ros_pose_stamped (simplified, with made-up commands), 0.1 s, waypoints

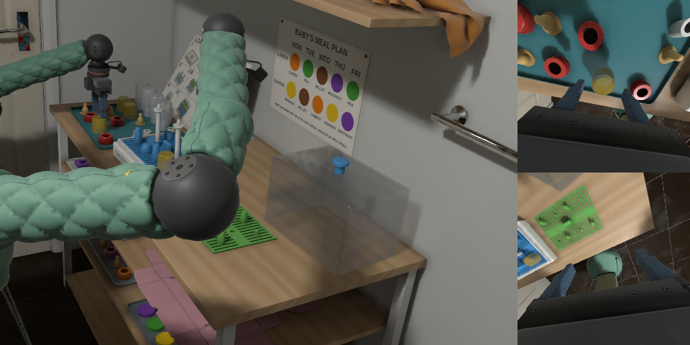R 600 -130 313, 0 0 -100, 0 -100 0, 110. L 425 643 76, 0 0 -100, 22 -97 0, 68. Camera 256 -1306 798, 33 85 -42, 94 -31 10
right_pose: {position: {x: 0.6000, y: -0.1298, z: 0.3126}, orientation: {x: -1.000, y: 0.000, z: 0.000, w: 0.001}}
right_gripper: {position: 0.1100}
left_pose: {position: {x: 0.4251, y: 0.6429, z: 0.0764}, orientation: {x: -0.994, y: -0.112, z: -0.001, w: 0.000}}
left_gripper: {position: 0.0681}

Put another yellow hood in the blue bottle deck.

right_pose: {position: {x: 0.5996, y: -0.1293, z: 0.3129}, orientation: {x: -1.000, y: 0.000, z: 0.001, w: -0.001}}
left_pose: {position: {x: 0.4248, y: 0.6431, z: 0.0707}, orientation: {x: -0.994, y: -0.108, z: -0.003, w: -0.001}}
